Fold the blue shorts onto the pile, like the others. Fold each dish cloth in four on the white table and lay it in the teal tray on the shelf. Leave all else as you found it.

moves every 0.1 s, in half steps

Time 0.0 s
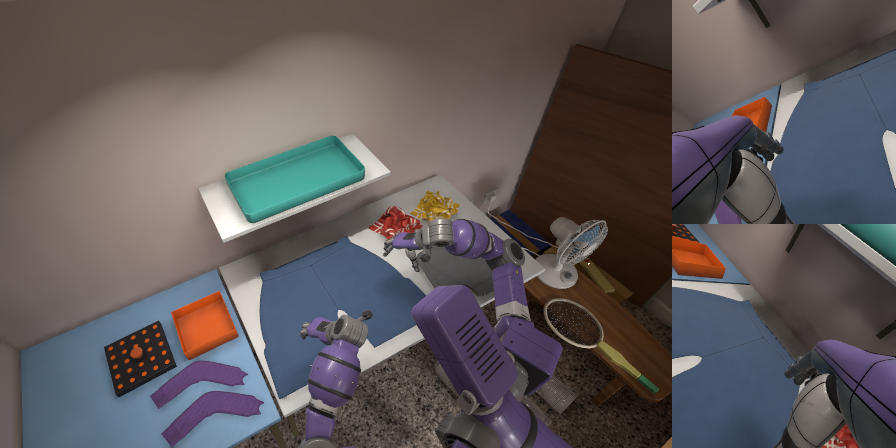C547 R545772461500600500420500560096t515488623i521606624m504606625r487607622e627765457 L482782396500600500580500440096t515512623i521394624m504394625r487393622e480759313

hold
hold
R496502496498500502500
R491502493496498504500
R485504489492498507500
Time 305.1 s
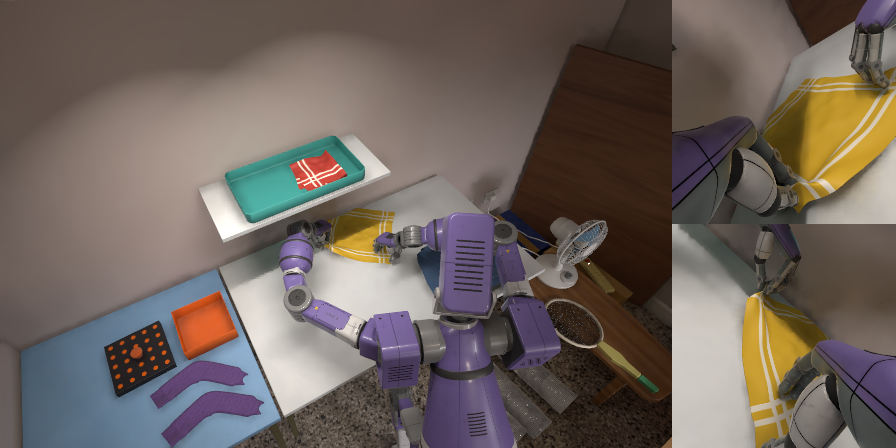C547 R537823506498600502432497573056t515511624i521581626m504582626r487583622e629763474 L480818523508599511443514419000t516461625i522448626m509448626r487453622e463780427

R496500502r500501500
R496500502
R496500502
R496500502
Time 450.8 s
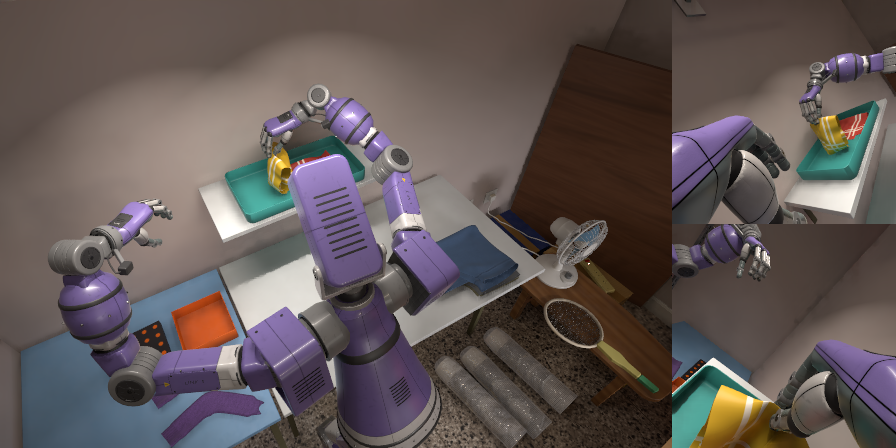C547 R445691506461592492417462458000t516539625i520553626m505552628r488547621e534689483 L391676417516586548473550418048t515485625i521422625m504422625r487421622e387711343

R527472514498498506500
R531476516500500504500
R535478517500500504500e518488497
R539482519500500504500
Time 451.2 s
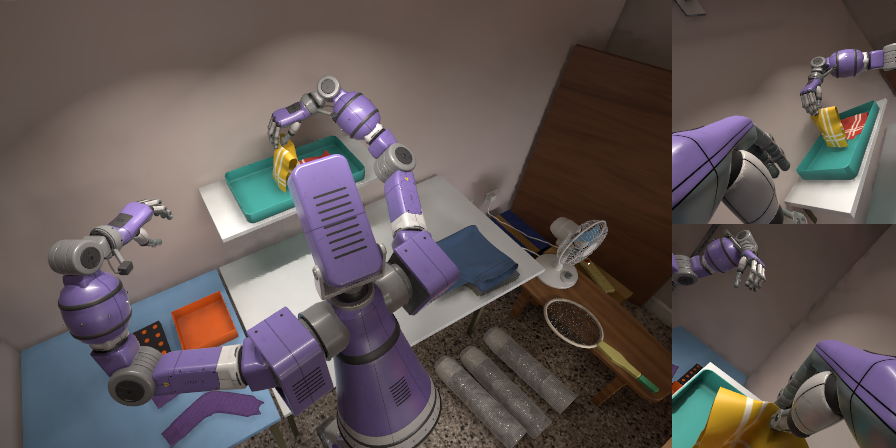C547 R451686509458590492419459458000t516539625i520553626m505552628r488547621e537687483 L391676417516586548473550418048t515485625i521422625m504422625r487421622e387711343

R542486523
R544492523500500502500
R542494521
R542498521500500502500
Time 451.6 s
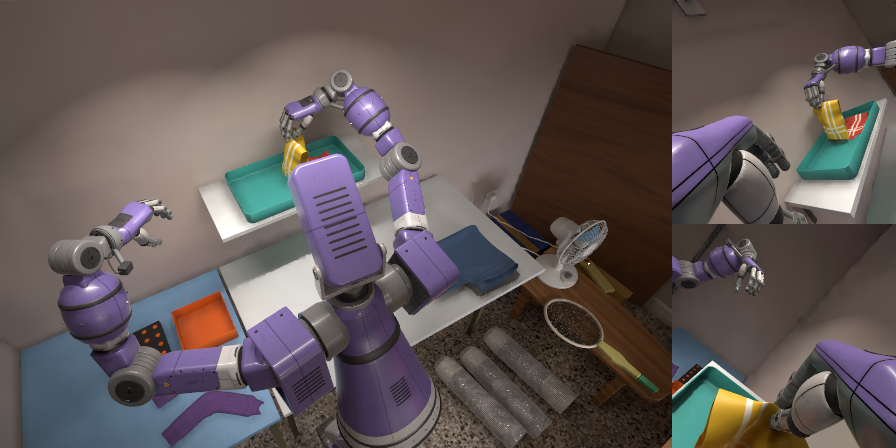C547 R461683514456589492420456458000t516539625i520553626m505552628r488547621e540687483 L391676417516586548473550418048t515485625i521422625m504422625r487421622e387711343

R542502521
R540508521
R537510519
R525506512
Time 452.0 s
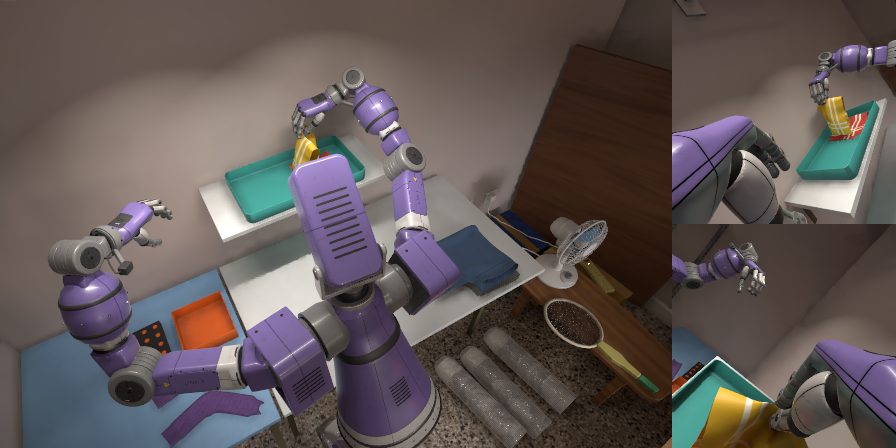C547 R469684518455589492421456458000t516539625i520553626m505552628r488547621e543688483 L391676417516586548473550418048t515485625i521422625m504422625r487421622e387711343

hold
R500500500
hold
hold
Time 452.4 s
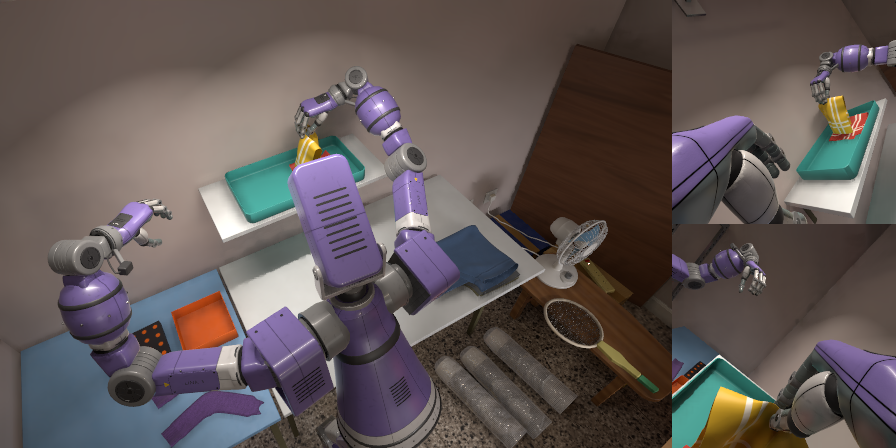C547 R470684519455589492421456458000t516539625i520553626m505552628r488547621e544688483 L391676417516586548473550418048t515485625i521422625m504422625r487421622e387711343

hold
hold
hold
hold
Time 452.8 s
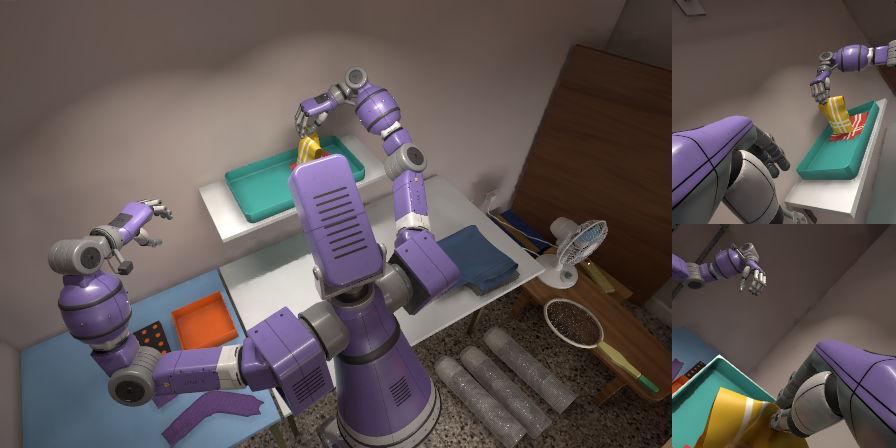C547 R470684519455589492421456458000t516539625i520553626m505552628r488547621e544688483 L391676417516586548473550418048t515485625i521422625m504422625r487421622e387711343

hold
hold
hold
hold
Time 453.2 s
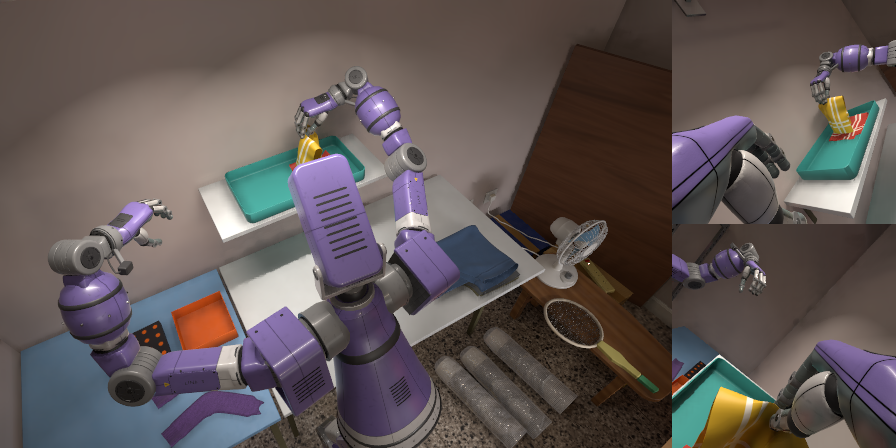C547 R470684519455589492421456458000t516539625i520553626m505552628r488547621e544688483 L391676417516586548473550418048t515485625i521422625m504422625r487421622e387711343

hold
hold
hold
hold
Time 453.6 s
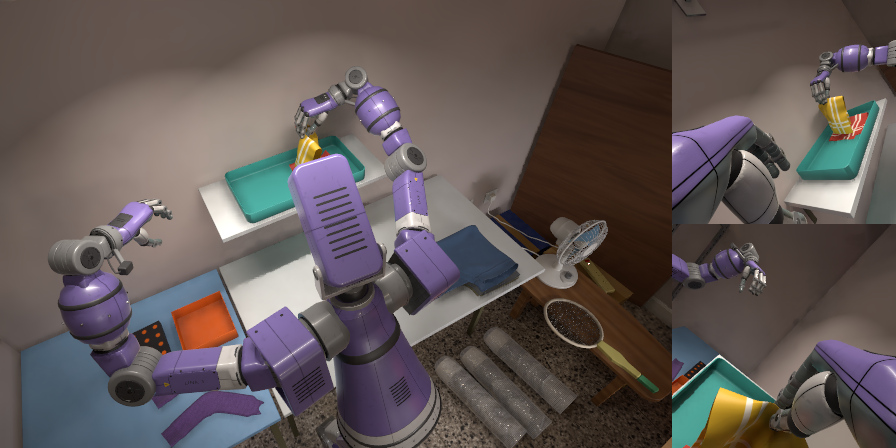C547 R470684519455589492421456458000t516539625i520553626m505552628r488547621e544688483 L391676417516586548473550418048t515485625i521422625m504422625r487421622e387711343

hold
hold
hold
hold
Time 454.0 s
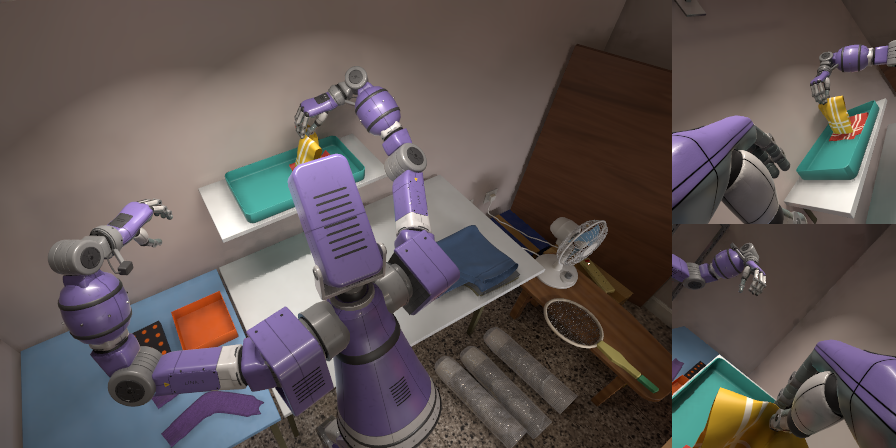C547 R470684519455589492421456458000t516539625i520553626m505552628r488547621e544688483 L391676417516586548473550418048t515485625i521422625m504422625r487421622e387711343

hold
hold
hold
hold
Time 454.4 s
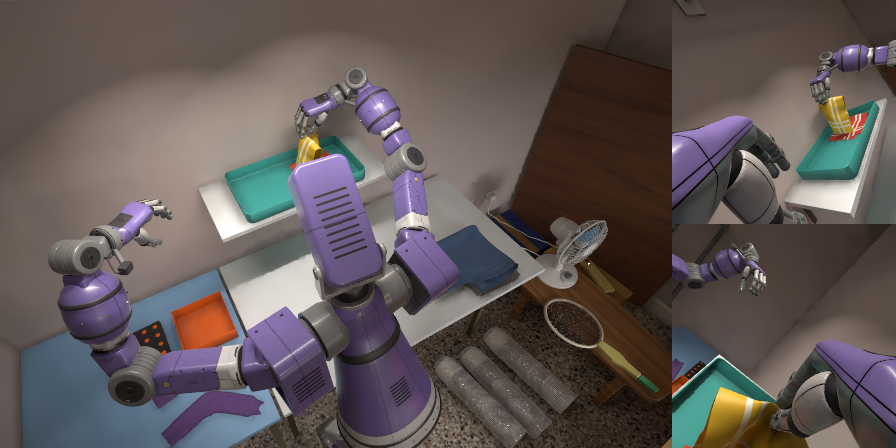C547 R470684519455589492421456458000t516539625i520553626m505552628r488547621e544688483 L391676417516586548473550418048t515485625i521422625m504422625r487421622e387711343

hold
hold
hold
hold
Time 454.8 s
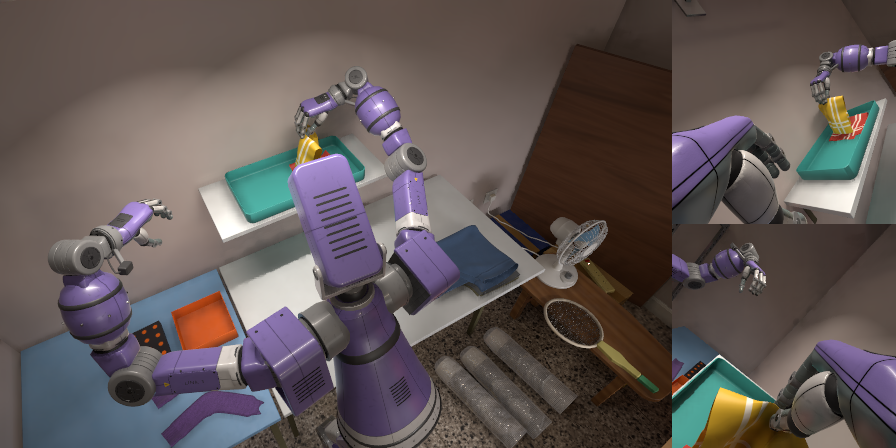C547 R470684519455589492421456458000t516539625i520553626m505552628r488547621e544688483 L391676417516586548473550418048t515485625i521422625m504422625r487421622e387711343

hold
hold
hold
R492514497501500492500
R485528493505502484500
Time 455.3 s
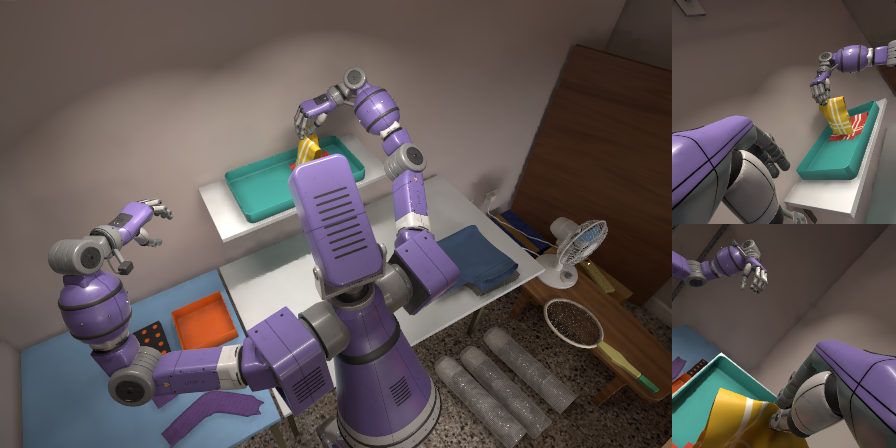C547 R470685518457590492420458458000t516539625i520553626m505552628r488547621e543688483 L391676417516586548473550418048t515485625i521422625m504422625r487421622e387711343

R477534490505502482500e494496500
R477528488503502486500e496496500
R473524486503500490500
R471522486501500492500
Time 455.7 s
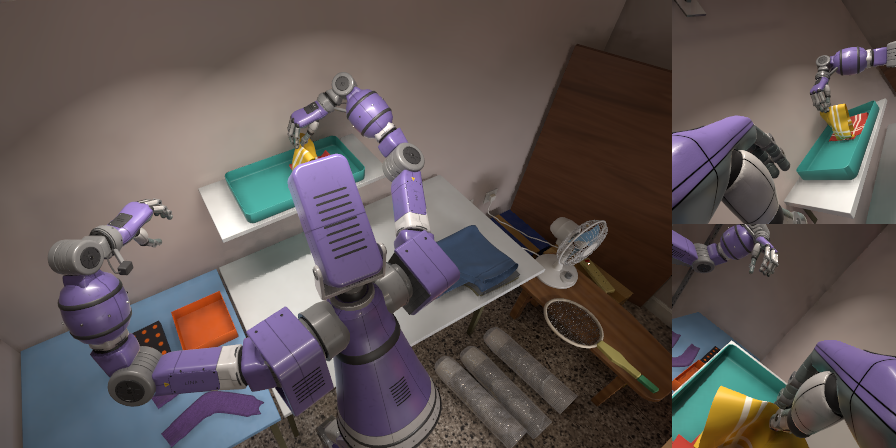C547 R465692516467594495415468458000t516539625i520553626m505552628r488547621e542687483 L391676417516586548473550418048t515485625i521422625m504422625r487421622e387711343

R469522484501500492500
R469520484502502494500
R469522482502502494500
R469522484
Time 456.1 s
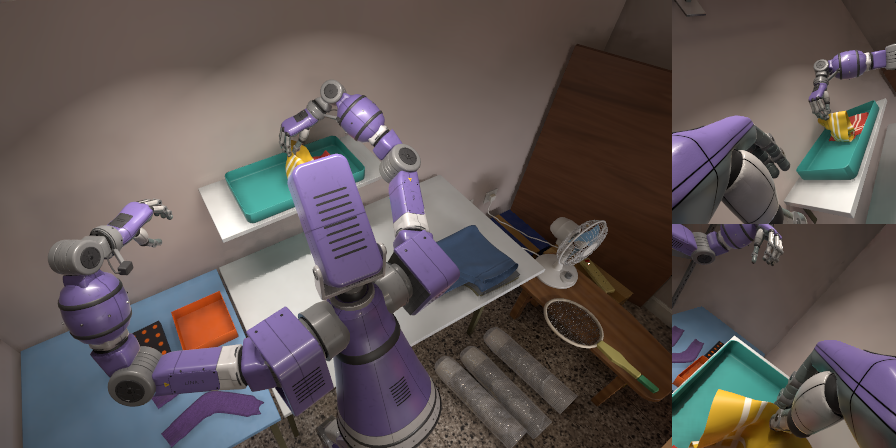C547 R458697512472596496413473458000t516539625i520553626m505552628r488547621e540689483 L391676417516586548473550418048t515485625i521422625m504422625r487421622e387711343

R469520484500500496500
R469520484500500494500
R469520484502500494500
R469520484502500496500
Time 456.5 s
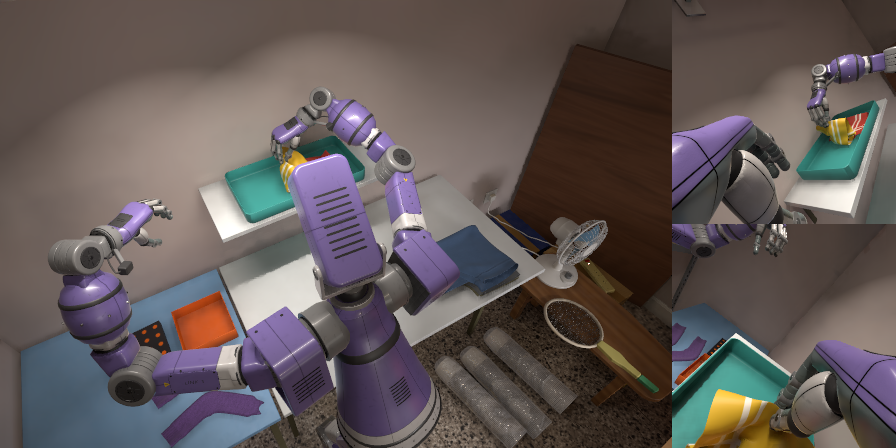C547 R453701509476597496412476458000t516539625i520553626m505552628r488547621e536690483 L391676417516586548473550418048t515485625i521422625m504422625r487421622e387711343

R469520484500500496500e488498497
R469520484
R469518484500500498500
R471520486500500498500
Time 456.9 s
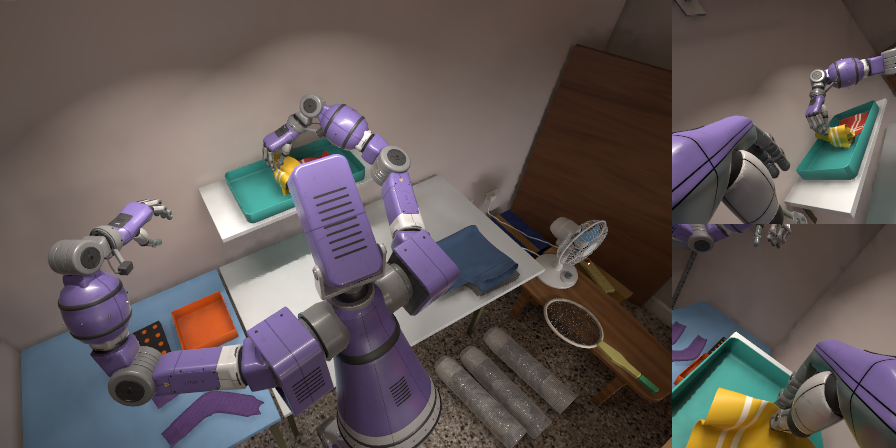C547 R445705506478597496412478458000t516539625i520553626m505552628r488547621e533690483 L391676417516586548473550418048t515485625i521422625m504422625r487421622e387711343

R471522484500500496500
R471520484
R469520484500500498500
R469520484500500498500
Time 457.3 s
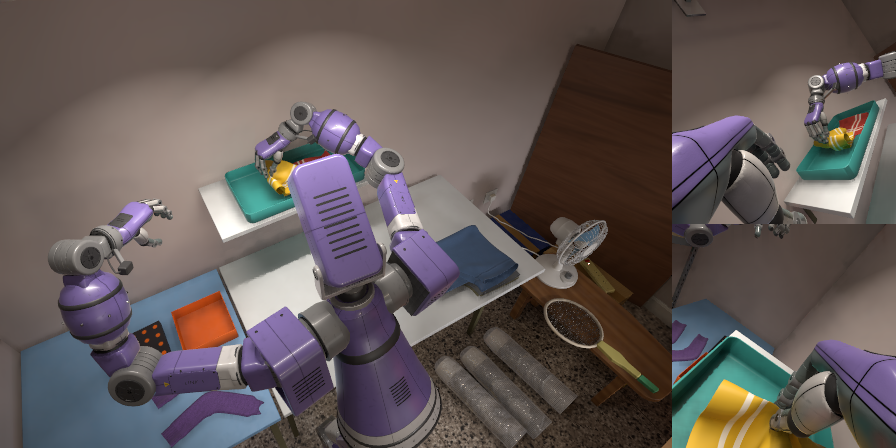C547 R439710502480598496411480458000t516539625i520553626m505552628r488547621e529691483 L391676417516586548473550418048t515485625i521422625m504422625r487421622e387711343

R469520486
R471522484
R471522484498500500500
R473520486
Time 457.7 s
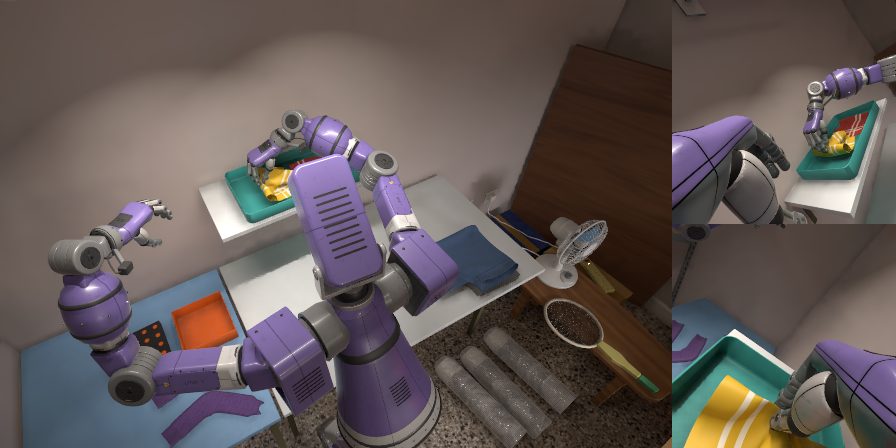C547 R433714499481598495411480458000t516539625i520553626m505552628r488547621e525693483 L391676417516586548473550418048t515485625i521422625m504422625r487421622e387711343

R483512491
hold
hold
R500500502
